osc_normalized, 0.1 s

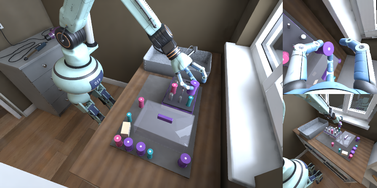R 670 -48 225, 74 -15 -66, 16 -91 38, 47, tips 0 -29 147, 33 19 146, -24 15 147. Base. Camera 613 -547 638, -26 62 -74, 93 37 -1

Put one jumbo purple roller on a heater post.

[0.021, 0.097, -0.064, 0.000, -0.013, -0.021, 0.54, 0.000, 0.000, 0.000, 0.000, 0.000, 0.000, 0.000, 0.000, 0.000, 0.000, 0.000, 0.000]
